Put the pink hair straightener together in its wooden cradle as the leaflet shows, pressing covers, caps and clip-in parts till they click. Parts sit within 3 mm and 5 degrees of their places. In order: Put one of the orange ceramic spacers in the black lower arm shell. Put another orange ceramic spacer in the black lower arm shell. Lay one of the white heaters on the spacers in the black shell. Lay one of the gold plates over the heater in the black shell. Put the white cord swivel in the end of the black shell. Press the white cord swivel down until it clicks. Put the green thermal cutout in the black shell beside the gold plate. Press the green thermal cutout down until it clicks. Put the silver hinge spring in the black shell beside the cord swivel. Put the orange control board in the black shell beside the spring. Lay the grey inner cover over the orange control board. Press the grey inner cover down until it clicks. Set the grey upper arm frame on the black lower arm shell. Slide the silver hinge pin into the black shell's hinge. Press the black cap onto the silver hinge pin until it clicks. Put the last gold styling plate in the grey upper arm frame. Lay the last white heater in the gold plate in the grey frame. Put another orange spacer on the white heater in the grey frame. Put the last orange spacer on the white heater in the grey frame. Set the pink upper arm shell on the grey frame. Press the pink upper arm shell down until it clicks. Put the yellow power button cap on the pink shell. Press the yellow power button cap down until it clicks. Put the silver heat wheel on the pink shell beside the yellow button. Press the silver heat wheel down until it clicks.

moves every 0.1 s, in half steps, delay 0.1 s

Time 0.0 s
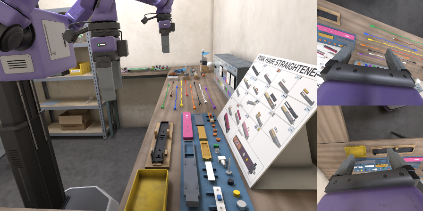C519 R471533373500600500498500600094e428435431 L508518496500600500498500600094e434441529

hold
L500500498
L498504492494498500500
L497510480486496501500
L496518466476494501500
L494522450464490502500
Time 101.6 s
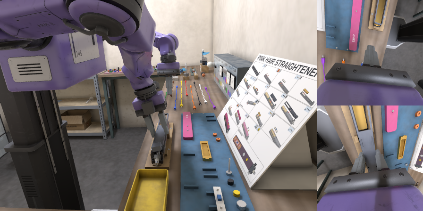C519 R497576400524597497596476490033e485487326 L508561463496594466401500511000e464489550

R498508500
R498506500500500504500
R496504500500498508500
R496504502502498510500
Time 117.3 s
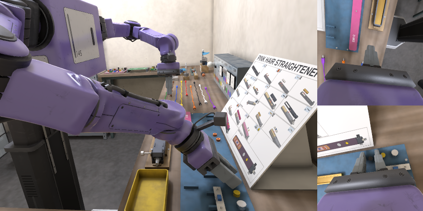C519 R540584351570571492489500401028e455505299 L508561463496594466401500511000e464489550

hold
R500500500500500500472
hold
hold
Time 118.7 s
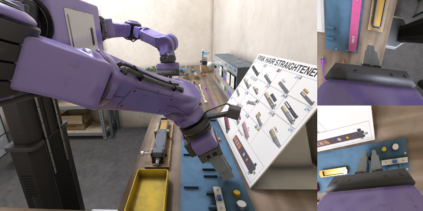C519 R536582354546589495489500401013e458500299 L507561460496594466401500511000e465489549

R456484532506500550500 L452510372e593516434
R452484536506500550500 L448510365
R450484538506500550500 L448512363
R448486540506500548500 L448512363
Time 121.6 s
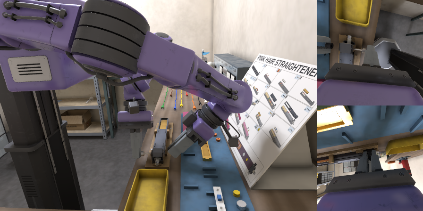C519 R505579376430571508490500401013e484501326 L480583378496594466401500511000e502510476

L524498497
L516496499
L510494500
L506492500
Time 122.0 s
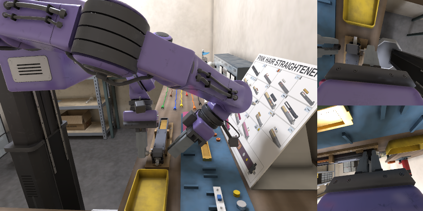C519 R505579376430571508490500401013e484501326 L484582378496594466401500511000e502509476

L504494500
L504498500
hold
hold
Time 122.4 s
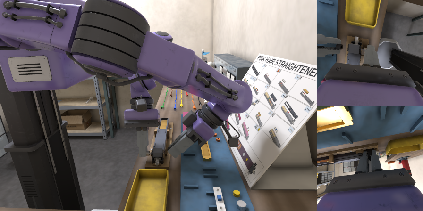C519 R505579376430571507490500401013e484501326 L484581378496594466401500511000e502508476

hold
hold
R498510502 L506502498
R496518502 L510502498
R494520504
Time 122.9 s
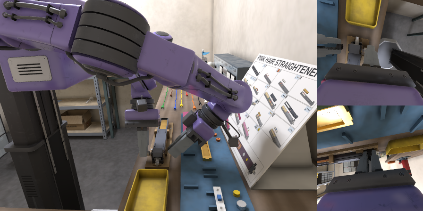C519 R505579376430571508490500401013e484502326 L485582378497594466401500511000e502508476

R494514502 L506500498
R492508502
R490504502
R488500501
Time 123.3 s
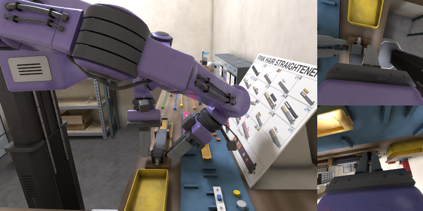C519 R504582377430571507490500401013e484503326 L486582377496594466401500511000e502509476

R488500501
R490500502
hold
hold
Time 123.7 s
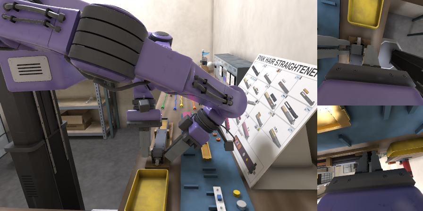C519 R502582377430571508489500401013e483503325 L486582377496594466401500511000e502509476

L502500500500500500500
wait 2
R492500502 L508500500
R486502501 L514500501
R480502503 L520500499
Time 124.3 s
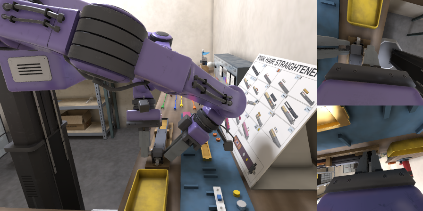C519 R502582377430571507490500401013e483503325 L486582377496594466401500511000e502509476

R474504503 L524500499
hold
L524500499
hold
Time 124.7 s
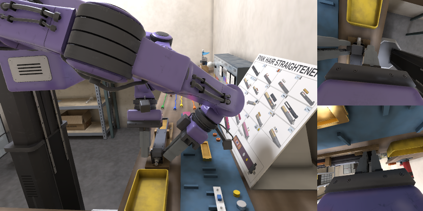C519 R501581377431572508489500401013e483503324 L486582377494594466401498512000e502509476

L522500499
R490504504 L514500499
R500502502 L504500500
R502502502
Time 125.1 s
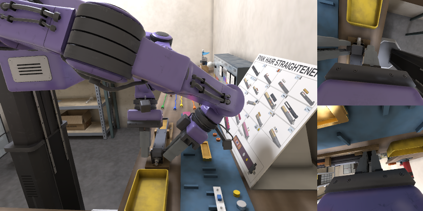C519 R501581377431572507489500401013e483503324 L486582377494594466401498512000e502509476

L502500502
hold
hold
hold
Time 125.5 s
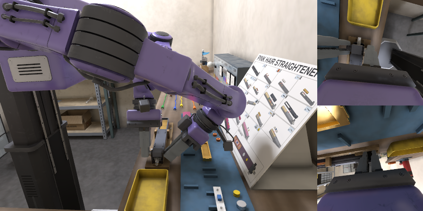C519 R501582377430571507490500401013e483503325 L486582377496594466401500511000e502509476

R500500500500500500510
R500500500500500500507
R500500500 L500500500
hold
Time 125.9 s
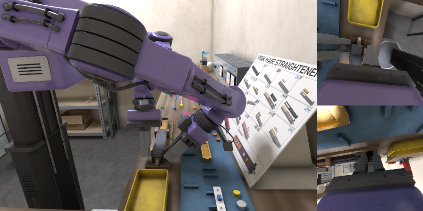C519 R501582377430571507490500401020e483503325 L486582378496594466401500511000e502508476

R508494498 L496494500
R520484497 L486486501e500502502
R526476497502496498500 L485468513
R520474499506484494500 L494444534
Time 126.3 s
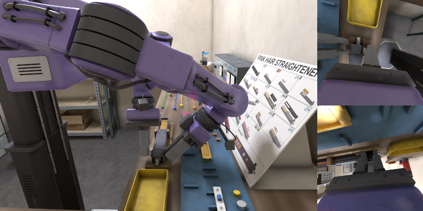C519 R503580377430571508490500401020e484503325 L485581378496594466401500511000e502508476

R514476499509474488500 L511430565
R512484501513464485500 L522432593
R516488503515460481500 L529442613
R518492507515458481500 L532452626
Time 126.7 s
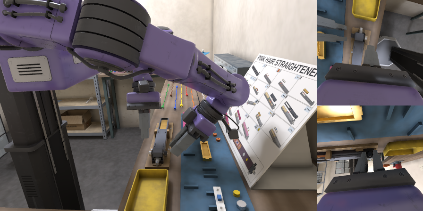C519 R506577376434575502504506400020e485499326 L487570388497594466401500511000e504503486

R522492509515458481519 L532460630
R524494511515458481500 L532466634
R528496511515458481500 L532470634
R529496513515458481500 L534472636
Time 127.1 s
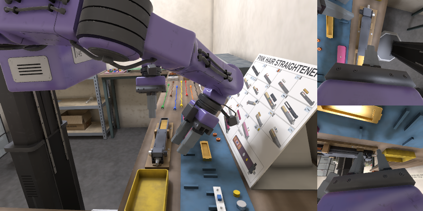C519 R509576378443582494529513405039e486496328 L492563409497594465401500511000e501496508

R533498514515458481500 L534474636e424474629
R535498516515458481500 L534476636e412480622
R535498518515458481500 L534480636e403482614
R535500518515458481500e502496504 L534482638e393486601
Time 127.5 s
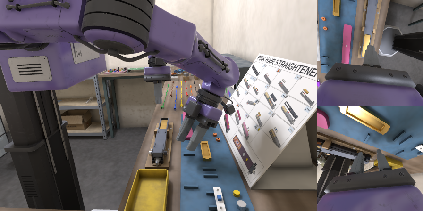C519 R515576380455588489552516416039e487494330 L498559431497594465401500511000e489492529

R535500518515458481500 L534482638
R535502518517458479500 L534484638
R535504518517458479500 L534486638
R533504518515458481500 L536488638
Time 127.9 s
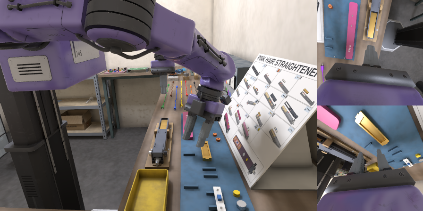C519 R521576383468594487572516433039e488493331 L503556454497594465401500511000e472489546

R533504518515458481500 L536490638
R531504517515458481500 L536492638
R529506515515458481500 L534496638
R525508513515458481500 L534498638
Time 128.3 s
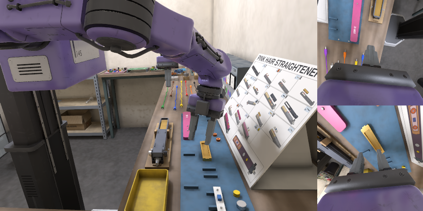C519 R526576386481598490588512454039e488492331 L509554476497594465401500511000e454489553

R524508511515458481500 L534500638
R520510511517458481500 L536504640
R516514509515462481500 L534510636
R510520506513468485500 L532518630
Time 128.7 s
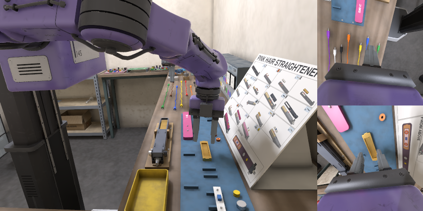C519 R530578388494600495597505477039e487493328 L514554498497594465401500511000e444490556

R504520504509478488500 L527528611
R502514502 L520536583
L514534553
L507522526502500500500
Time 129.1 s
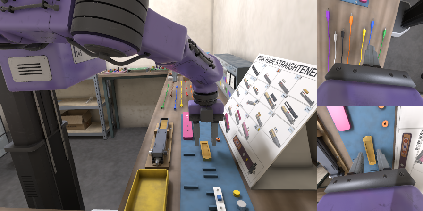C519 R531581389500600500599500489039e485494326 L519559515496594465401500511000e441491556

hold
hold
hold
R498506496500498502500
R498512494
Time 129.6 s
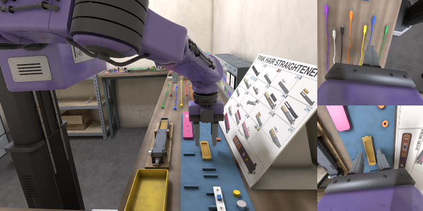C519 R531581389500600500599500489039e485494326 L519561517496594466401500511000e442491556

R496522494
R498526496 L500500500
R498522498
R500514500
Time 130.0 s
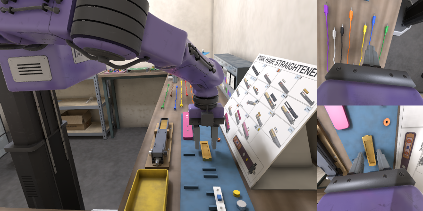C519 R530584388499600500599501490039e485496326 L519561517496594466401500511000e442491556

hold
hold
R500500500
R500500500500500500461
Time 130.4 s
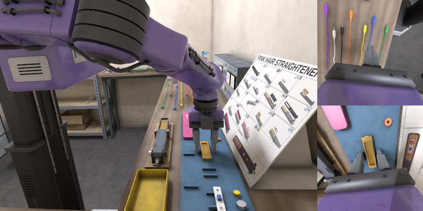C519 R530586388499600500600501490039e485497326 L519561517496594466401500511000e442491556

hold
hold
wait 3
R487470519502500494500
R472442541502500490500
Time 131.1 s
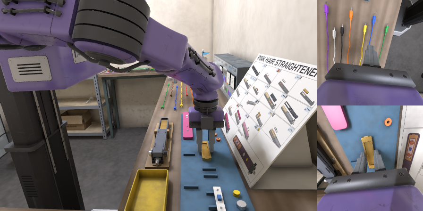C519 R530586388499600500600501490024e485497326 L519561517496594466401500511000e442491556

R451428570503500486500
R434436589503500486500e509480514
R423450603503500488500
R419460608503502488500
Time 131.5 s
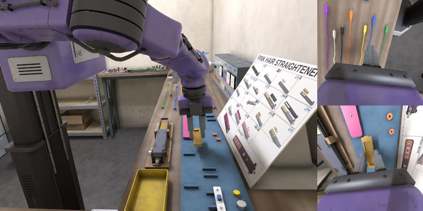C519 R524576397506600501599494490024e485492326 L519561517496594466401500511000e442491556

R417468610503502488500
R415476610505500488500
R417486608505500488500
R423498601505500488500
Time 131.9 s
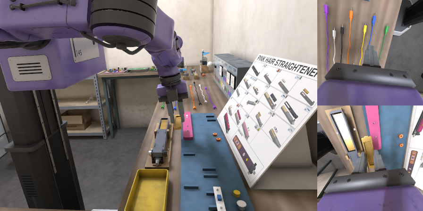C519 R511570415513599502599487489024e489491334 L519561517496594466401500511000e442490556

R444520576503500488500
R466534546502500490500
R483532521
hold
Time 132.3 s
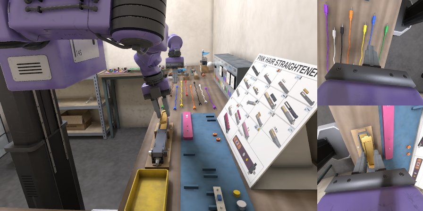C519 R500572428520598504598481489024e493493346 L519561518496594466401500511000e442490556

hold
R500502500
hold
hold
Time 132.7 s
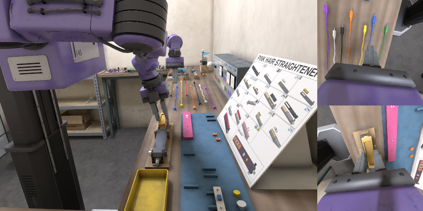C519 R499575429521598505597480489024e493495347 L519561517496594466401500511000e442490556

R502502500
R502504498500502498500
R502506498
R502506500
R500508500
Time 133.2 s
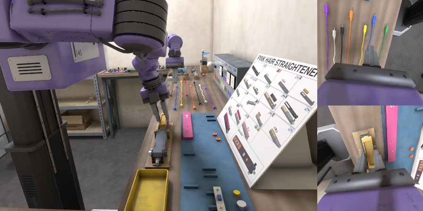C519 R500575429521598504597479488024e493495347 L519561517496594466401500511000e442490556

R500508500
R498508496500500504500
R496504496500500508500
R496502494499498512500
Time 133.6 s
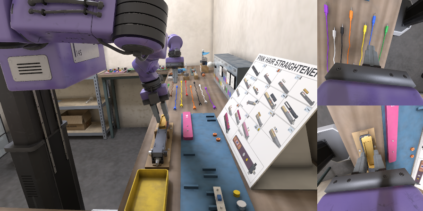C519 R500577429521598504597479488024e493496347 L519561517496594466401500511000e442490556

R496502496499498512500
R498504496497498516500
R500506498495500520500
R500506500495500524500
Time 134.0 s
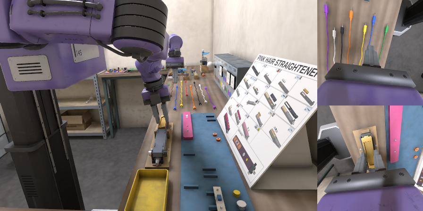C519 R499577428514599504598486489024e493496347 L519561517496594466401500511000e442490556

R500506500495500524500
R502506502495500518500
R502506502
R502508504
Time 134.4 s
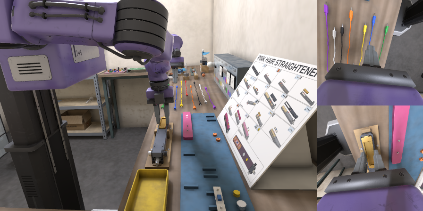C519 R500578428502600501599498489024e493498348 L519561517496594466401500511000e442490556

R502508502
hold
hold
hold
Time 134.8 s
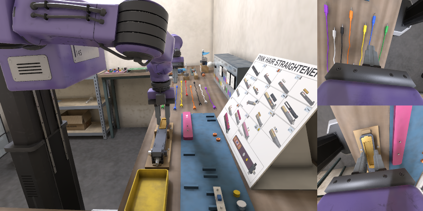C519 R500579429500600500599500489024e493498349 L519561517496594466401500511000e442490556

R500504500500500500510
R500504500500500500505
hold
hold
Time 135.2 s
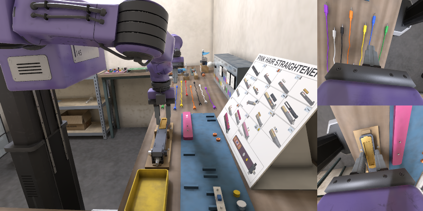C519 R500579429500600500599500489029e493498350 L519561517496594466401500511000e442490556

R502486492
R507454478
R514434451
R524434417
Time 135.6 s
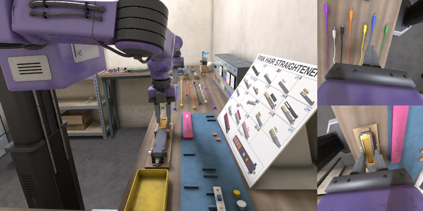C519 R501576427500600500599500489029e493497348 L519561518496594466401500511000e442490556

R531452389500500500493e469464394
R536468374e457474386
R538482366
R538488364
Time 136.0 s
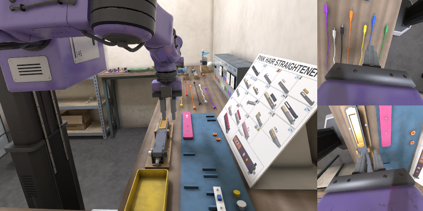C519 R506568410500600500599500489022e489490333 L519561517496594466401500511000e442491556

R538494364
R538498364
R538502364 L500500500
R538506364500502500500
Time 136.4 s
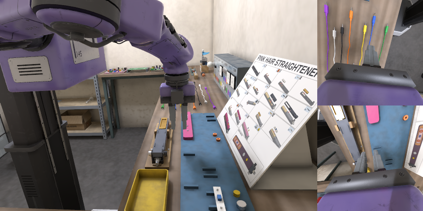C519 R512567388500600500599500489022e479487317 L519561517496594466401500511000e442491556

R538508364
R540510364
R538514366
R538520366
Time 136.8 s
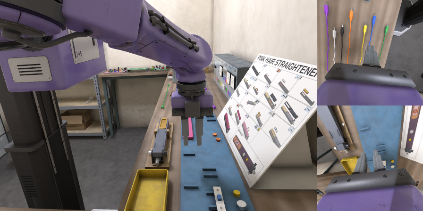C519 R519568366500600501599500489022e468486305 L519561517496594466401500511000e442491556

R536526370e457510470
R536534378e469516479
R529542399e481518487
R519548431e492518496
